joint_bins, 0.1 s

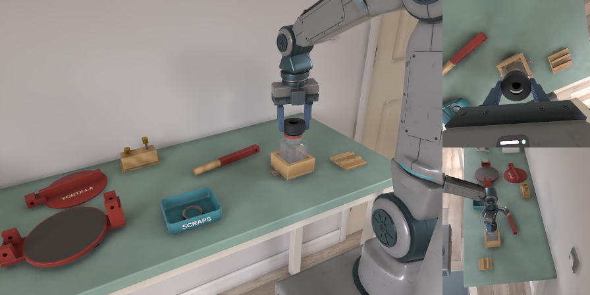R joints 14 0 15 115 -2 64 -157, 432 -1 139, 1 -3 -100, -37 -93 2, 57. Torso joints 427. Camera -192 439 494, 83 -30 -48, -38 -92 -8

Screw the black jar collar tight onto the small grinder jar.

128 129 128 130 128 125 128 103 128
